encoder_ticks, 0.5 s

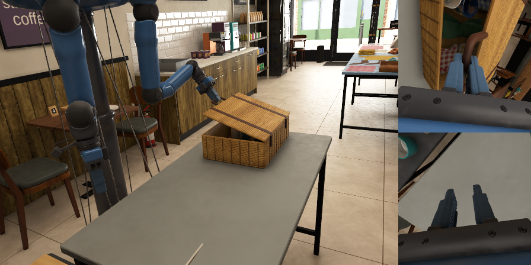R joints 39 -12 125 3 -105 -98, 316 -396 1011, 13 -5 -99, -85 50 -14, 29. L joints 82 -10 121 39 -102 -160, 260 493 1046, 62 -1 -78, 78 1 62, 12. Torso joints 841. Base. Camera 998 -923 1451, -49 80 -34, 87 50 -7
2497,1909,3470,2081,853,932,29,2977,1932,3426,2493,893,231,12,841,0,0,2048

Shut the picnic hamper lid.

2495,1909,3471,2080,853,933,29,2980,1919,3349,2437,953,159,8,841,0,0,2048
